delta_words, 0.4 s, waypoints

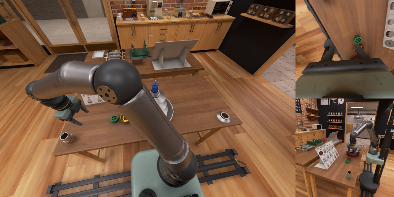R -359 485 266, 16 99 4, 7 -6 100, 67. Base. Camera 710, 0 77 63, 100 0 0

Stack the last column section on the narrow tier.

R left 131 down 61 near 43 tipnear 1 cw 6 tipleft 7 close 3 B500500500
